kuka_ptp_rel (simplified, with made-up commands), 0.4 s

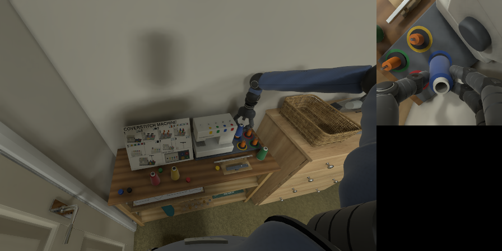R joints 95 60 -119 90 -65 2 76, 750 -554 139, 1 0 -100, 72 69 1, 31, tips 0 -27 177, 15 27 178, -15 27 178. Torso joints 822. Base. Camera 136 -27 879, 68 -15 -71, -22 -98 0

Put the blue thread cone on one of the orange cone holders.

PTP_REL {A1 -1.75, A2 -0.34, A3 0.12, A4 -0.66, A5 1.48, A6 -0.74, A7 -0.18}
GRIP(16.4)
